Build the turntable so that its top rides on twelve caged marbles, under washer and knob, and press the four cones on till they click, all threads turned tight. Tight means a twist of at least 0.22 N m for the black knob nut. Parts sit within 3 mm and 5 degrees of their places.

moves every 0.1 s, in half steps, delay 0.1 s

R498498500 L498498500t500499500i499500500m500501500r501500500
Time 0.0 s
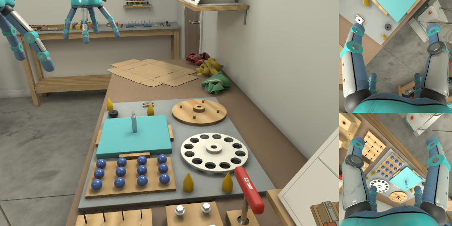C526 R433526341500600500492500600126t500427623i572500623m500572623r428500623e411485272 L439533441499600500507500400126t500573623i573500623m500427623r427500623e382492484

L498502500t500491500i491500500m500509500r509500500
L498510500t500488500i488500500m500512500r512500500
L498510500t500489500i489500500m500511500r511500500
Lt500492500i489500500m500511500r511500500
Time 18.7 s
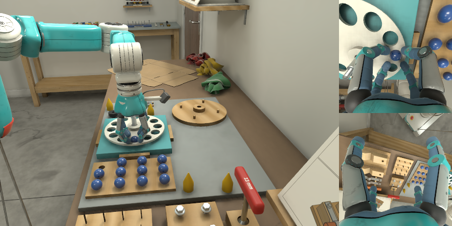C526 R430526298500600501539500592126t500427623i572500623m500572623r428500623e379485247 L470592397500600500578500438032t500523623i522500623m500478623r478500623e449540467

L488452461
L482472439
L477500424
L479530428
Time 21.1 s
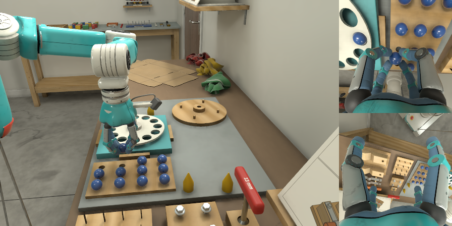C526 R430526298500600501539500592126t500427623i572500623m500572623r428500623e379485247 L468586383501600500583499445022t500518623i518500623m500482622r482500623e456540456

L545488581500484500500
L541518575500484500500
L531538554500486500500
L512546525500488500500
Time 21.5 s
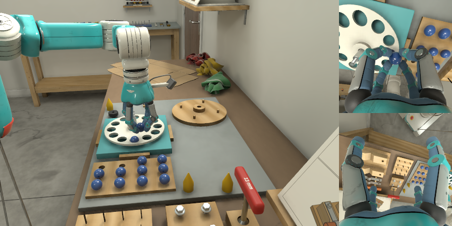C526 R430526298500600501539500592126t500427623i572500623m500572623r428500623e379485247 L477585397500600500589500454022t500518623i518500623m500482623r482500623e451537465

L502536504500492500500
L498516498
hold
hold
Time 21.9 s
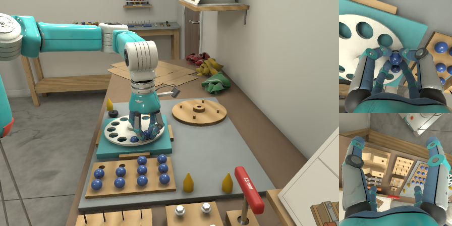C526 R430526298500600501539500592126t500427623i572500623m500572623r428500623e379485247 L479593400500600500591500460022t500518623i518500623m500482623r482500623e449540467

hold
Lt500498499i498500499m500502499r502500499
Lt500501500i499500500m500501500r501500500
Lt500502500i502500500m500498500r498500500
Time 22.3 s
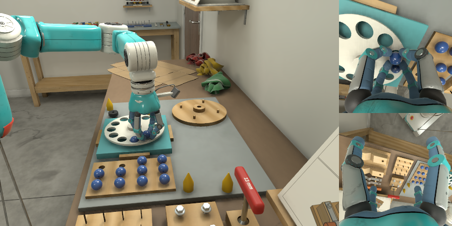C526 R430526298500600501539500592126t500427623i572500623m500572623r428500623e379485247 L479593400500600500591500460022t500518623i518500623m500482623r482500623e449540467

Lt500503500i503500500m500497500r497500500
Lt500503500i504500500m500496500r496500500
Lt500503500
hold
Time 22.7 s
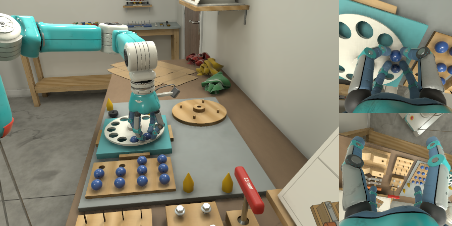C526 R430526298500600501539500592126t500427623i572500623m500572623r428500623e379485247 L479593400500600500591500459029t500522623i521500623m500479623r479500623e449540467

Lm500498500
L498486502i501500500r499500500
L498464502500506500500
L497450486500512500500
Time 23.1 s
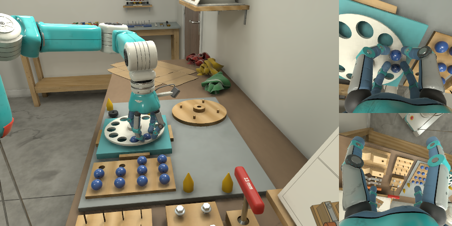C526 R430526298500600501539500592126t500427623i572500623m500572623r428500623e379485247 L479592400500600500591500459032t500523623i523500623m500477623r478500623e449540467

L497452456500514500500
L496472432500514500500
L495500418500516500500
L495530424500516500500
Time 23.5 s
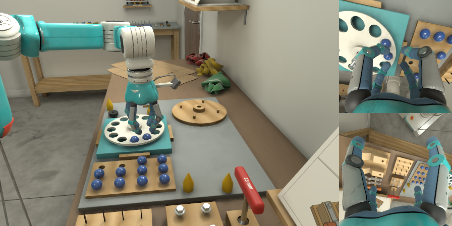C526 R430526298500600500539500592126t500427623i572500623m500572623r428500623e379485247 L478583392500600500587500451032t500523623i523500623m500477623r477500623e454538460

L494552439500514500500
L496558462500514500500
L497554484500514500500
L498536498
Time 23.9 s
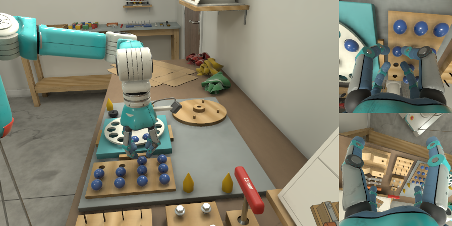C526 R430526298500600500539500592126t500427623i572500623m500572623r428500623e379485247 L477593379500600500581500441032t500523623i523500623m500477623r477500623e458545448

L498512502498504498500
L498500502
L498496502500500500500
hold
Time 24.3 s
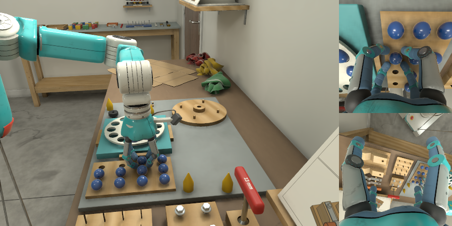C526 R430526298500600501539500592126t500427623i572500623m500572623r428500623e379485247 L477598379500600500578500438032t500523623i523500623m500477623r477500623e457547448

Lt500495500i495500500m500504500r505500500
hold
Lt500495500i495500500m500504500r505500500
Lt500497500i496500500m500504500r504500500
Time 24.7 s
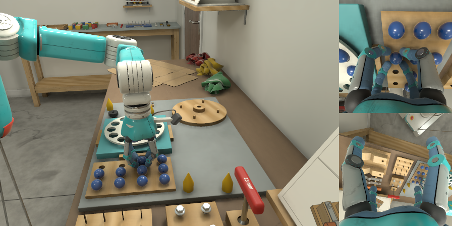C526 R430526298500600501539500592126t500427623i572500623m500572623r428500623e379485247 L477598379500600500578500438026t500519623i519500623m500480623r481500623e457547448

Lt500498499i497500499m500502499r503500499
Lt500497499i496500498m500503499r505500498
L498490502500494500500t500497498m500503498
L498472500500486500500r504500498
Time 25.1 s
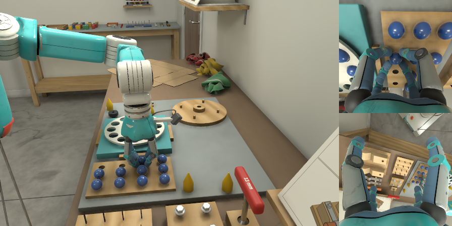C526 R430526298500600501539500592126t500427623i572500623m500572623r428500623e379485247 L477598379500600500579500438022t500518623i517500623m500482623r482500623e457547448

L502454506500478500500
L503442518500474500500t500498499m500502499
L506446536500470500500
L511456553500468500500
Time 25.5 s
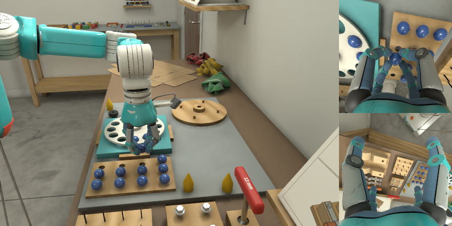C526 R430526298500600501539500592126t500427623i572500623m500572623r428500623e379485247 L478588381500600500588500453022t500518623i517500623m500482622r482500623e458543450

L512470565500466500500
L513480571500466500500
L515488573500466500500
L515494573500466500500
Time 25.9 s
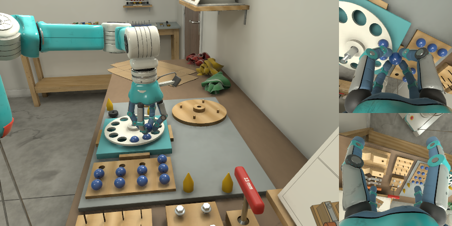C526 R430526298500600501539500592126t500427623i572500623m500572623r428500623e379485247 L482583397500600500598500479022t500518623i517500623m500482622r482500623e452537463

L514512563500466500500
L507534543500468500500
L504544524502472500500
L501540510502476500500
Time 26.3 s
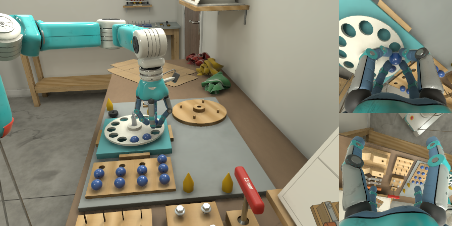C526 R430526298500600501539500592126t500427623i572500623m500572623r428500623e379485247 L484588407500600500600500501022t500518623i517500623m500482622r482500623e448537469

L500524502500482498500
L498508500
L498500500
hold
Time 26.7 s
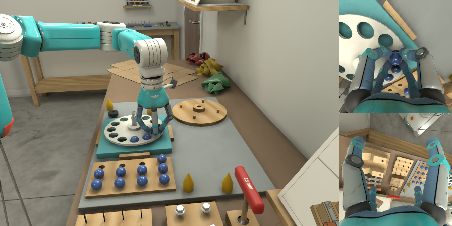C526 R430526298500600501539500592126t500427623i572500623m500572623r428500623e379485247 L484593407500600500599500511022t500518623i517500623m500482622r482500623e447539470

hold
Lt500499500i498500499m500501500r502500499
Lt500499500i499500500m500501500r501500500
Lt500501500i502500500m500498500r499500500
Lt500503500i503500500m500497500r497500500
Lt500503500i503500500m500497500r497500500
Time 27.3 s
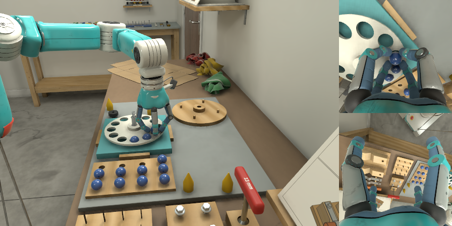C526 R430526298500600501539500592126t500427623i572500623m500572623r428500623e379485247 L484593407500600500599500511024t500519623i519500623m500481622r481500623e447539470

Lt500503500i503500500r497500500
Lt500502500i503500500r497500500
Lt500502500m500499500
L498488500500504500500
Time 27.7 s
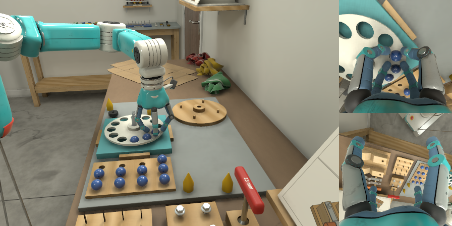C526 R430526298500600501539500592126t500427623i572500623m500572623r428500623e379485247 L484593407500600500599500511031t500522623i522500623m500478622r477500623e447539470

L498472500500514500500m500499500
L500458494500522500500m500499501
L503450482500526500500
L506458462500530500500
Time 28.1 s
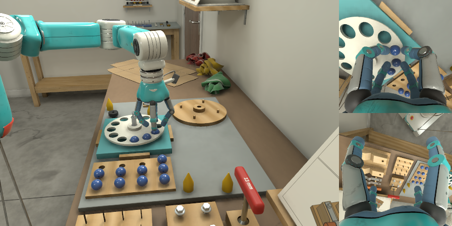C526 R430526298500600500539500592126t500427623i572500623m500572623r428500623e379485247 L484586406500600500600500500032t500523623i523500623m500477623r477500623e448537469

L510478443500532500500
L512498433500534500500
L514508431500536500500
L512516433500534500500
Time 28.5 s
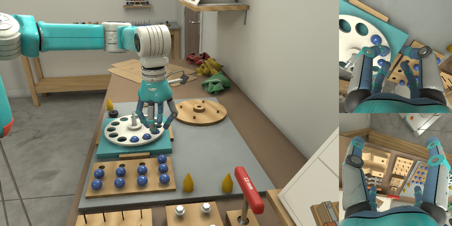C526 R430526298500600500539500592126t500427623i572500623m500572623r428500623e379485247 L487584392500600500596500472033t500523623i523500623m500477623r477500623e455539457

L512524435500534500500
L509536446500532500500
L506548466500530500500
L501548484500528500500
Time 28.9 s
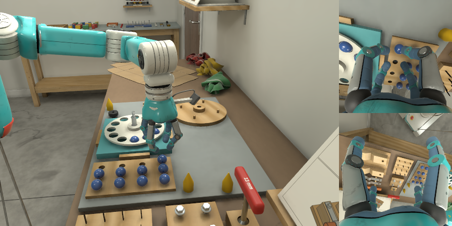C526 R430526298500600501539500592126t500427623i572500623m500572623r428500623e379485247 L490590381500600500588501452033t500523623i523500623m500477623r477500623e459542447

L500538496498526500500
L500524500498518498500
hold
L498500502500502500500
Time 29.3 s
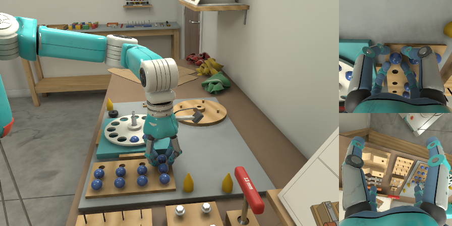C526 R430526298500600501539500592126t500427623i572500623m500572623r428500623e379485247 L490598380500600500579500438033t500523623i523500623m500477623r477500623e459546445

L498496502
hold
Lt500495500i496500500m500506500r505500500
hold
Lt500495500i496500500m500506500r505500500
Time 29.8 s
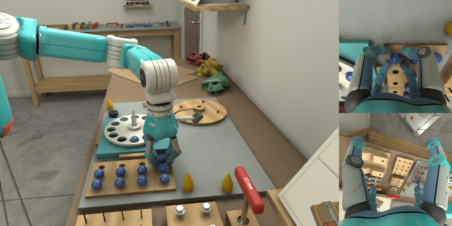C526 R430526298500600501539500592126t500427623i572500623m500572623r428500623e379485247 L490598380500600500578500438028t500521623i521500623m500479624r479500623e459546445

Lt500497500i496500500r504500500
Lt500497498i496500498m500506497r505500498
Lt500497498
L498484502500502500500
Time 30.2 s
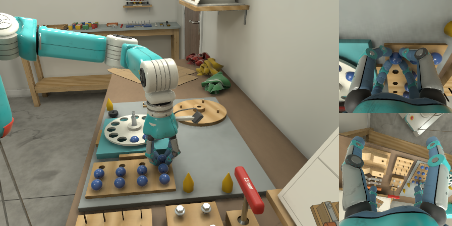C526 R430526298500600501539500592126t500427623i572500623m500572623r428500623e379485247 L490598380500600500578500438022t500518623i518500622m500483623r482500623e459546445

L498458502500504500500i498500499m500504498
L497438518500508500500
L493434546500512500500
L487444573500512500500
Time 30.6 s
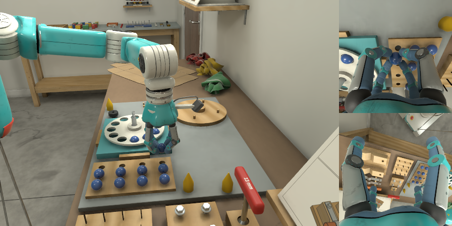C526 R430526298500600501539500592126t500427623i572500623m500572623r428500623e379485247 L490589382500600500576500434022t500518623i518500622m500483623r482500623e459542447

L486460591500512500500
L486476597500514500500
L486482599500514500500
L486498591500514500500
